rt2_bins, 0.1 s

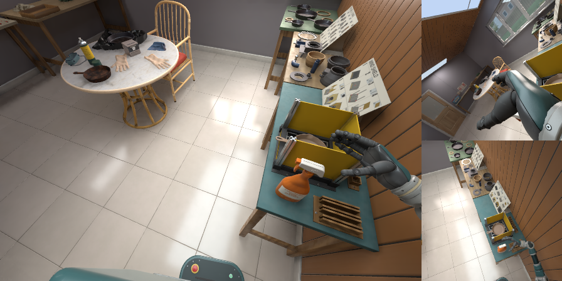R 426 -290 1185, 7 100 -5, 99 -7 9, 96, tips 15 -12 123, 21 105 124, 4 107 125, -12 106 122, -28 104 102. Base. Camera 125 7 1560, 60 10 -79, 17 -99 0

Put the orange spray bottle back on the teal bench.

1 128 128 128 128 128 128 2 128 128 128 128 128 128 128 128 128 128 128 128 128 128 128 128 128 128
